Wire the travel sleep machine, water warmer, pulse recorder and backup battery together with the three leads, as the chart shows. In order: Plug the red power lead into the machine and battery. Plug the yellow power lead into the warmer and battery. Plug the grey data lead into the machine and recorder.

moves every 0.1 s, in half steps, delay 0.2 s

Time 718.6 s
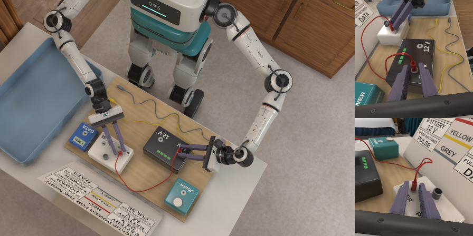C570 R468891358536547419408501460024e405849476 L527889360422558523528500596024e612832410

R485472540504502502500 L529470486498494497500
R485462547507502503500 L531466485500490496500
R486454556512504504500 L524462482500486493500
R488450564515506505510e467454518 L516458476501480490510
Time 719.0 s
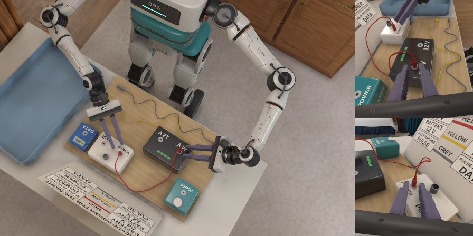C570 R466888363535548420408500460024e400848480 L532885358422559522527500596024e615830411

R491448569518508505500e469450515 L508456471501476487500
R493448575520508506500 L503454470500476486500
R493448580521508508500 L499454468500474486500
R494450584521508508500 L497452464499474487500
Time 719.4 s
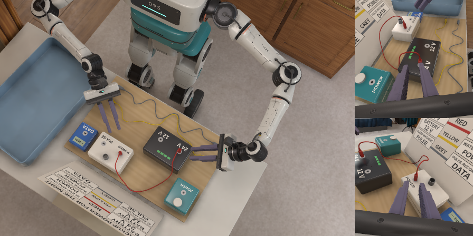C570 R462876378529557423406501465034e393840485 L537875353425565510512498599030e618825414

R493452587520508506500 L497452464499474487500
R492454585520508506500 L495452465499476487500
R494458577520508506500 L495456470500478488500
R495464564518506505500 L496464474501480490500
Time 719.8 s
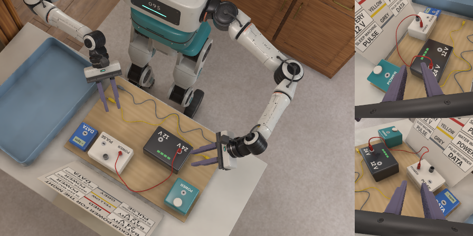C570 R461865396521569431404500471034e388830488 L536865345432573496493498600034e619821414

R498474546514504503500e496460500 L497476480500486493500
R499484529508502502500e501474497 L497484488500492496500
R500492514506502501500e501488497 L500492493e498494497
L502498499499498498500
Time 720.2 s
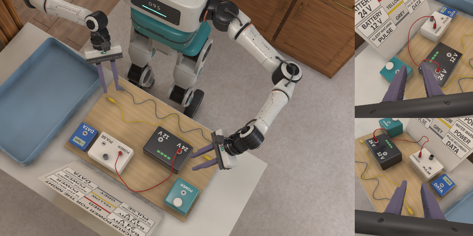C570 R460857410515577439403500476034e386821489 L535857340439578487478499598034e616819411

hold
hold
hold
hold
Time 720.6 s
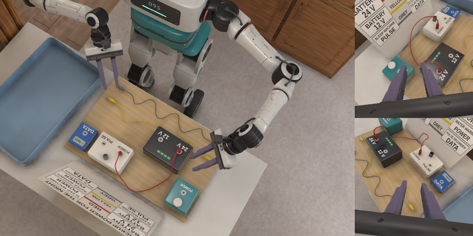C570 R460856412514579440403500477034e387820489 L535855339440579485476500597034e616818411

R501504502504498502500 L501504502501502497500
R499510503506494506500 L505510504500504493500
R499516503513490509500 L508518509498510485500
R499524506517488513500 L511524514496514479500
R497530507522486517500 L514528515496516474500
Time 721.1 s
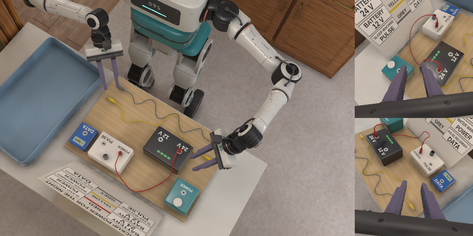C570 R460857412514581442403499475034e387819488 L536857339442580486478501598034e615819410

R495534508526484519500 L518532517495518473500
R495534508527482521500 L519536519495518470500
R496534509527482521500 L521536518495518470500
R496534509529484520500 L520534516495520470500
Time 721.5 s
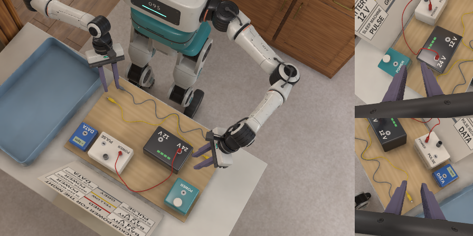C570 R459863413509590458407493464034e391817482 L539863343456589489490507599034e613818408

R495532508527484521500 L518534517495520470500
R495532508527482521500 L518532517495520470500
R494532509527482521500 L521532518495518470500
R494532509526482519500 L520532516495518470500
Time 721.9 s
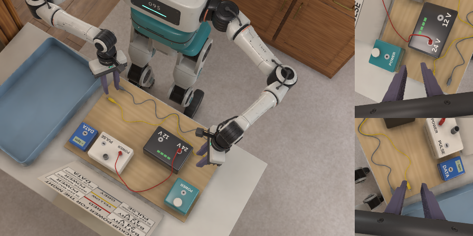C570 R458870415499598478414488450034e398815472 L543870346475596491507512599034e611819406

R494530509526482519500 L520532516495520470500
R494530509527482521500e548492460 L520530516495520470500
R495528508527482521500e549472465 L520530516495518470500
R494528506526484519500e554462466 L521530515495518470500
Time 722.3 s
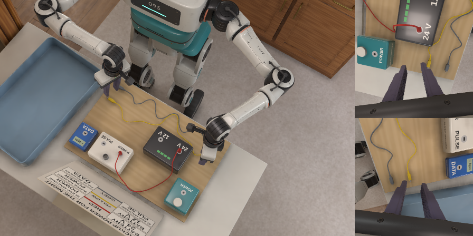C570 R457876417488599495423488438034e406815464 L547876350494599489522512597034e608819404

R493528507526484519500e557478467 L521532515495520470500e489504493
R494528506526482519500e561486466 L518528514495520470500e485500491
R495530508526482519500e569488466 L518530517496518472500
R494528506523484518500e564490474 L517530515496516474500
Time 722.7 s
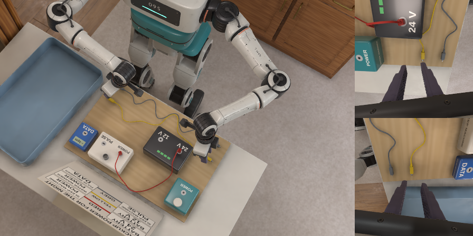C570 R455883418471594515435492425034e418809456 L552884353517597484540508591034e605820403

R496522505518486514500e553504479 L515524512496514479500
R498516504514490510500 L511516510497510483500
R497510502509494506500 L506510506498506489500
R498504501 L502506503
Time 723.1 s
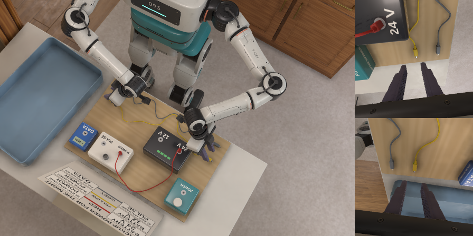C570 R454889420456586527445498416034e431808450 L556890357533592478552502585034e603822401

R500502500
hold
hold
R500510500 L502508499
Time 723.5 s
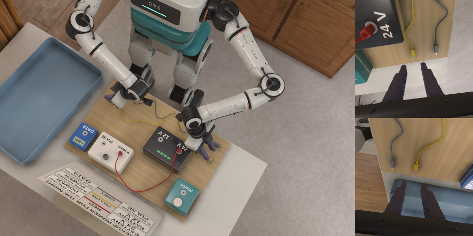C570 R454891420453583529448500415034e434810449 L556891357536590476555500584034e602823401

R500520500 L502520499500498500500
R500534500501502502500 L502534499500494500500
R500544500 L500544500500494500500
R500548500500502500500 L502548499500496500500
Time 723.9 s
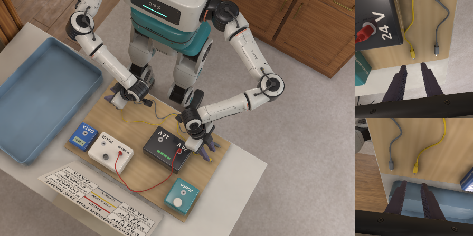C570 R454894420453583529447500415034e434811449 L557894357537590476554500584034e602823401

R500546500 L500546500500498500500
R502538499 L500538500
R500530500 L500530500
R500520500 L500518500
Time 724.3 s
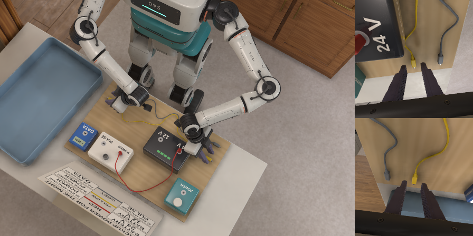C570 R454904420453583531446500416034e436817448 L557904357538590478551500586034e600827400

R500510500 L500510500
hold
hold
R500500500500500500466 L500500500500500500466
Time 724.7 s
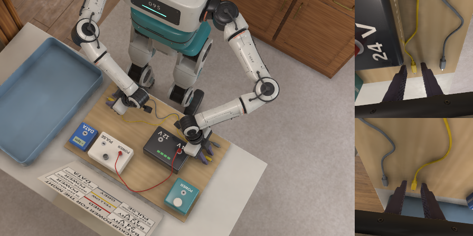C570 R454907420453583530446500416034e437820448 L557908357537590478551500586034e599829400

hold
hold
hold
hold
hold
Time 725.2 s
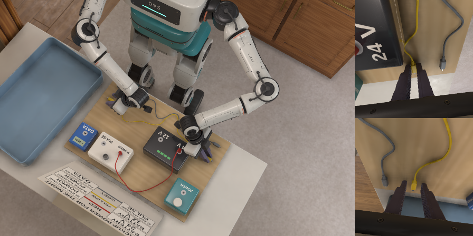C570 R454907420453583530446500416034e437820448 L557908357537590478551500586012e599829400

hold
hold
hold
hold
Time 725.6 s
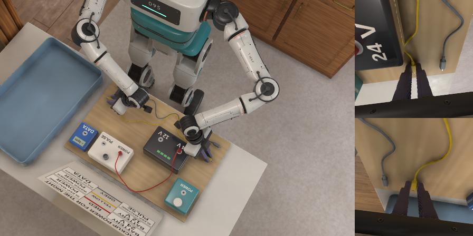C570 R454907420453583530446500416012e437820448 L557908357537590478551500586011e599829400

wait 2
R500494500 L500492500
R500486500 L499484498
R503474498496502498500 L498472497500498504500
R506462494493502493500 L496462498501496509500
R510450489490504487500 L494452494501492516500
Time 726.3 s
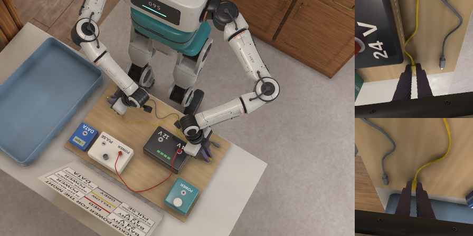C570 R454906420453583530446500416011e437819448 L557906357537590478551500586011e599828400

R513442487485506483500 L491444489502488525500
R518438484480506479500 L490440485502486529500
R522438482478506476500 L488440484502484534500
R524448478478508476500 L487446482502484534500
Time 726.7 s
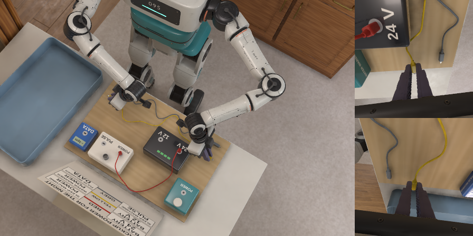C570 R456896418461589524444498417011e430812450 L555896356527594480546506589011e604824402

R529458475478508476500 L483456480502484534500
R535472469478506476500 L480470475502484534500
R540482466477506474500 L479482473501484535500
R545492462475508475500 L478492472501484535500
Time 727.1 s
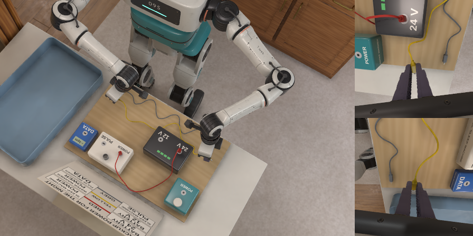C570 R461884413478597509439494421011e420804455 L552885352505599484532514594011e610821406

R546496460476508477500 L476496470501484535500
R546498460478506476500 L475498468502486537500
R546498460477506474500 L478496469501486535500
R546496460475508475500 L478496469501484535500
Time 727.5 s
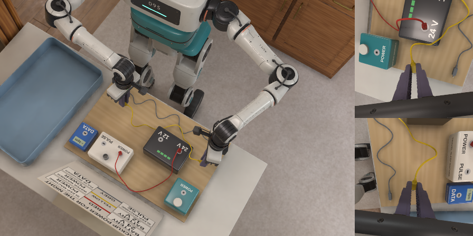C570 R471881405496600492434492426011e416805458 L547882346481597484516519597011e614821409

R547494461475508475500 L476494470502484534500
R546494460475506475500e485512510 L478494469502484534500
R544494461475506475500e488516507 L477494467501484535500e507504507
R544492461475506475500 L477494467501484535500
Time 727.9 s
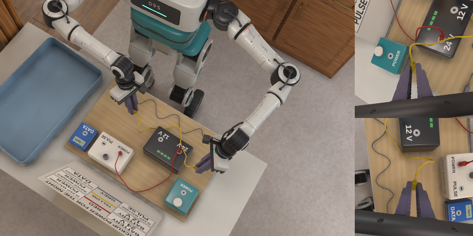C570 R481881397513596475428492431011e413809459 L542881339458589483500519598011e616822411

R544492461475508475500 L478494469501484535500
R544494461475508475500 L478494469501484535500
R544492461475506475500 L480492468501484535500
R544494461475506475500 L480494468502484534500
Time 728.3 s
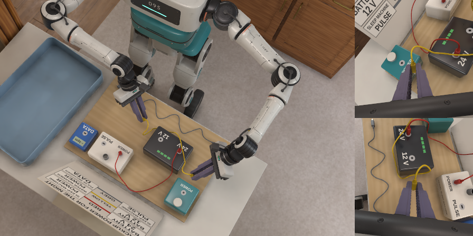C570 R490879388528586457423493436011e411813460 L537880332439576478484516597011e616824412

R542496462478506476500 L480496468502484534500
R540504466479506478500 L484504470501486532500
R535512469480506479500 L486512474500486531500
R529518475482506483500 L488518477500488523500
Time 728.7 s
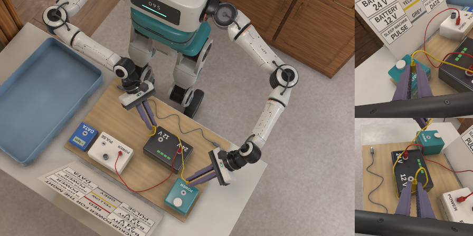C570 R500878379540571442419497441011e411822460 L533879325425559471469508595011e616828412

R522520482487504487500 L490520485501492516500
R514518489e508532505 L492518491501494509500
R506512494496500498500e506510499 L497512495
R503506498 L499506498
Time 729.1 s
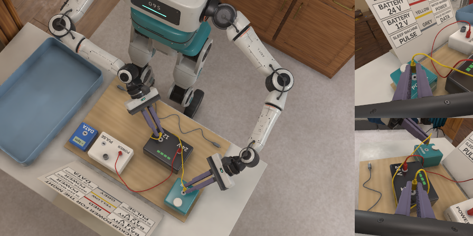C570 R507881374546558432417500444011e414835461 L530882320418545465461501592011e614834412

L500502500500500500500
hold
hold
R497504499 L502502499
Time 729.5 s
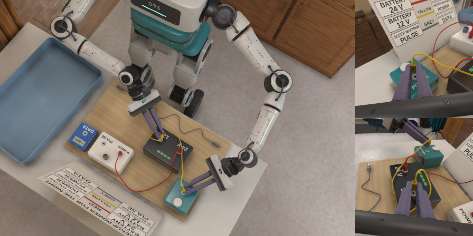C570 R508883373546556431417500444011e414837461 L530884320418544463459500591011e613836412

R496510498 L502506499
R496514498 L502510499
R497514499 L503512501
R497516499 L501514502
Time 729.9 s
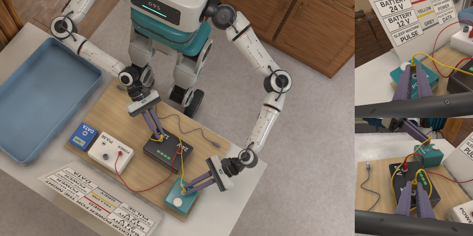C570 R507884373546556431417500444011e414837461 L530885320418544464459500591011e613836412

R500518500 L500518500
R500522500 L499522498
R500528500 L500528500
R500532500 L500530500
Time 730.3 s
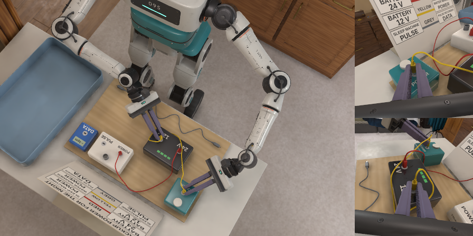C570 R507887373546555431417500444011e415840462 L530887320417543463459500591011e612838412

R500534500 L500532500
L500532500
hold
hold
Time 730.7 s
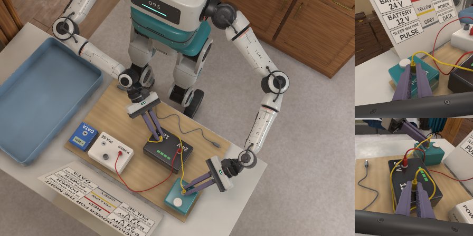C570 R507889373547554430417500444011e415843463 L530889320417542463459500591011e611839412

R500518500 L500516500
R500512500 L500510500
R500504500 L500504500
R500498500 L500498500
R500496500 L500496500
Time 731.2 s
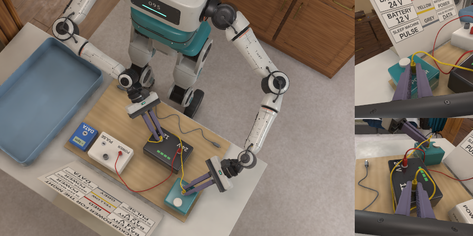C570 R507889373547554430417500444011e415842463 L530889320417542463459500591011e612839412

hold
hold
R498498501 L500498500
R498500501500500500513 L500498500498500501513
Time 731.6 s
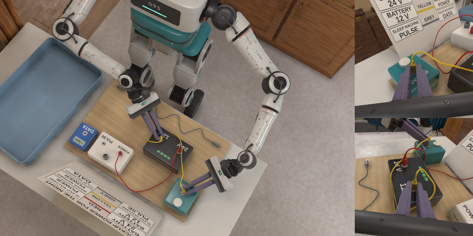C570 R507889373546556431417500444011e415841462 L530889320418544464459500591011e612838411

hold
hold
L501500502
L501502502
R500500500
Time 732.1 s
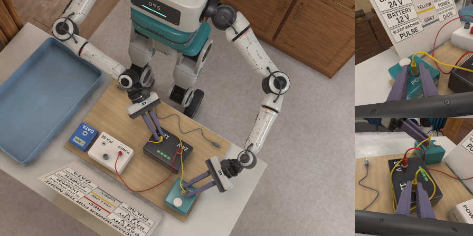C570 R507889373546556431417500444017e415841462 L530889320418543463459500591024e612838412

hold
R498496504 L504500502
R495492510e490492504 L510496505
R489486516e484488508 L521488511
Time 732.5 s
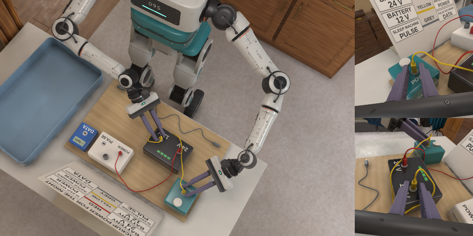C570 R507889373546556431417500444024e415841462 L530889320418543463459500591024e612838412

R484482524e477488512 L527484514502502499500
R476474534501502502500e468484517 L531478519502502496500
R471468540504506502500 L527470524503502493500
R464464544507508503500 L519464531504504488500
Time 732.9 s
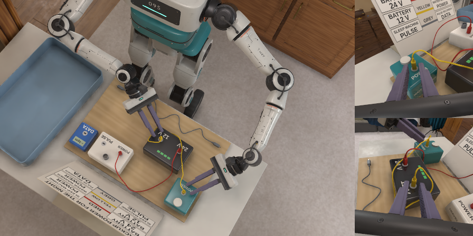C570 R504885377546556431417500445024e411839464 L535886322418544464460500592024e615836414

R457464548509510504510 L508460535505506482510
R452462551512512504500e464460522 L497458540508508479500
R448462556513514506500e465456524 L487458543510508478500
R445460558513516506500e465454527 L482458547508508476500
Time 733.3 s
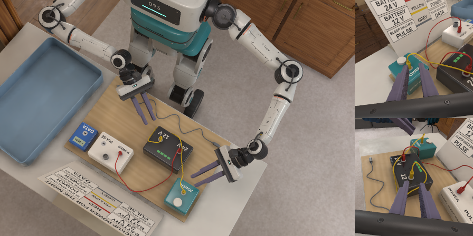C570 R495877387540561431413501450024e403834469 L538878329422554468463501593024e621828417

R442460558513516506500 L479460549508508476500
R440462559513514506500 L476462548510508475500
R441462560513514506500 L475460546508508476500
R441462560513516506500 L476460548508508476500
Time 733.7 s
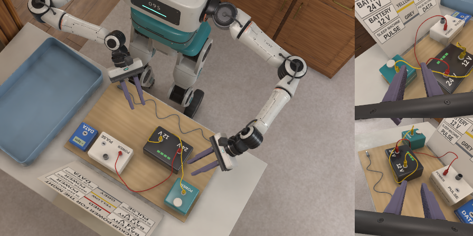C570 R483868400529568433408501461034e396825475 L534869339432569476468502595034e623822418

R443462559515516505500e475450539 L478460547510506478500e486496485
R449466553513512506500 L482464542508506479500e476488473
R457472544510510505500 L483472537507506481500e473486472
R468482532509508504500 L485478526506506487500
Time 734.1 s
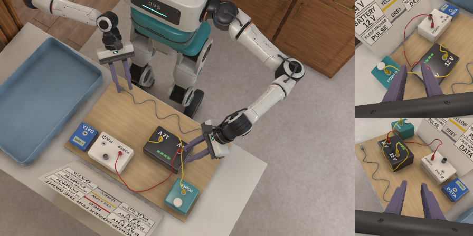C570 R470860413520575437404501471034e389816484 L529860349444581483473501596034e619821414

R479486520507506503500 L493486516504504491500
R490494511 L497494507
hold
hold
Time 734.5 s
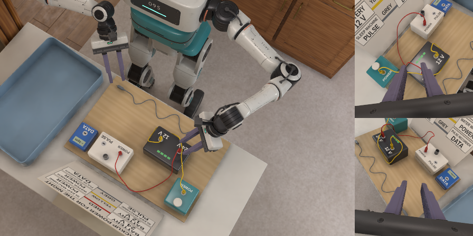C570 R464856419515579440403500476034e386810490 L527856354452587488476501597034e615818410

R502500499 L500500500
hold
R501504502503498501500 L504504502501502497500
R499508503508496505500 L508508505500504493500
R500516504513492509500 L514516508498508485500
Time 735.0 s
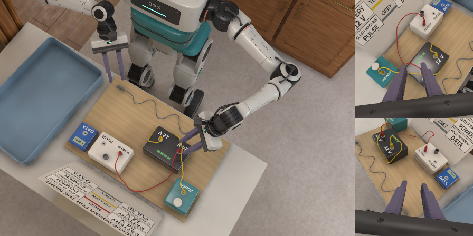C570 R464856419514579440403500476034e386810490 L527856354452587488476500597034e614818409

R501522509517490513500 L521522511496510479500
R501526513520486516500 L527528514496512474500
R501530513523484518500 L533530515496514472500
R501532513526484519500 L534530517495516470500
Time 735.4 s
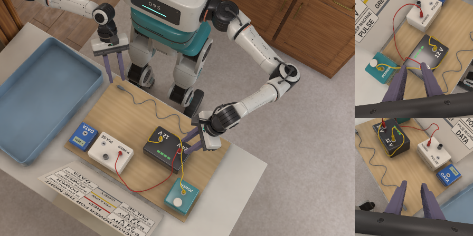C570 R464859421513585448404496471034e388809487 L530859356460591489482504598034e613818408

R500532512526484519500 L533532515495516470500
R499530513526484519500 L533532515497516469500
R500530514524484520500 L533530515497516469500
R500530514523484518500 L533530515494516468500
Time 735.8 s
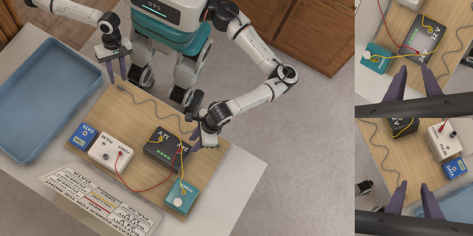C570 R465866423505594466410490458034e393807479 L537866359479597489495510599034e612818407

R500530514525484517500 L533530515494516468500
R500528514526484519500 L533530515497516469500
R499528513524484520500 L533528515497516469500
R499528513524484520500e545494462 L533528515495516470500
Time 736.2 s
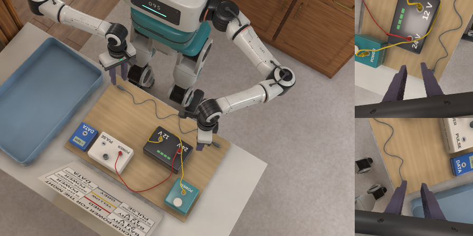C570 R464872427495599484418487445034e400806470 L544872362501599487510513599034e609819405

R500528514526484519500 L533528515495516470500
R499526513525484517500 L534526512495516470500
R499526513525484517500 L534526512495514470500
R499526513524482520500e553500467 L532526513497514469500e485502491
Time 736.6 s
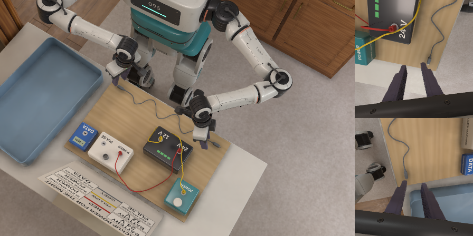C570 R464878429481598502427487433034e410806462 L552878366522596482525512596034e607821404

R499526513524482520500e556490469 L532526513497516469500
R497526511523484518500e560486472 L532526513495516470500
R499526513525484517500e564488474 L531526516495516470500e485498491
R499522510522486517500e562490478 L527524514497514473500e484490489
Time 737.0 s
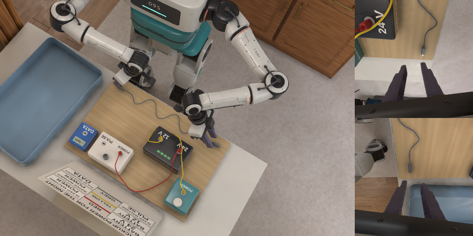C570 R464884432466592517438492422034e421806454 L559884368541588475538508592034e604822402

R499520510518488514500e555496482 L525520510498512478500e485494491
R500514507513492509500e538502488 L519516507497508483500e489496493
R499510503506494506500 L510510505498504489500e491494494
R499506503504496502500 L504504502500502496500
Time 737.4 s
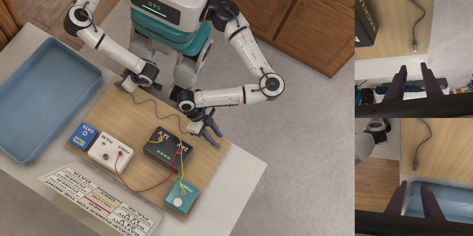C570 R463889435452583528448499415034e435805449 L565889371554577468549502587034e601821400

hold
hold
hold
R499508498498502501500 L500508500
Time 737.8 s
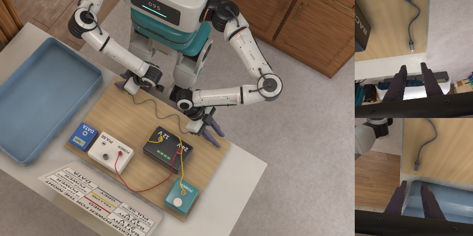C570 R463891435449581530450500413034e438806449 L566891372557574466551500586034e600821400

R499520498498504501500 L501518502e493496497
R500534500500504500500 L501534502e490498495
R500544500500504500500 L500544500500502500500e491510496
R499548498500504500500 L500548500e488516496
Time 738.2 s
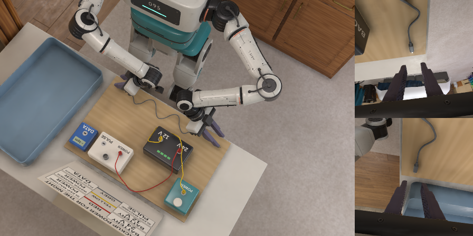C570 R463894435449581530448500414034e438807448 L566893372557574466551500586034e600821399

R499546498 L500546500
R498538501 L498538501
R500528500 L500528500
R500518500 L499518498
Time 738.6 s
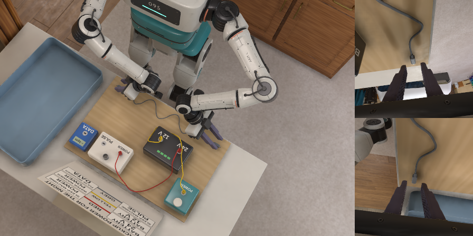C570 R463904435450581532447500415034e439813447 L567903372558574466552500586034e597823398

R500510500 L500510500
L500504500
hold
R500500500500500500466 L500500500500500500466
